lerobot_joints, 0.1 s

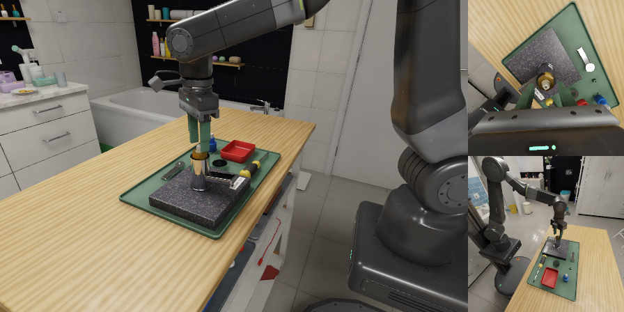R joints -19 32 79 0 69 139, 558 104 160, 0 0 -100, 86 -50 0, 48. Torso joints 424. Base. Camera 240 570 419, 38 -80 -47, -89 -45 3
{"j1.pos": -19.1, "j2.pos": 31.6, "j3.pos": 78.8, "j4.pos": 0.0, "j5.pos": 69.4, "j6.pos": 139.4, "grip.pos": 43, "t1.pos": 424.4, "forward.pos": 0.0, "left.pos": 0.0, "turn_left.pos": 0.0}

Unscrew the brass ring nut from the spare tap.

{"j1.pos": -19.1, "j2.pos": 32.8, "j3.pos": 80.1, "j4.pos": 0.0, "j5.pos": 66.9, "j6.pos": 139.3, "grip.pos": 43, "t1.pos": 424.4, "forward.pos": 0.0, "left.pos": 0.0, "turn_left.pos": 0.0}
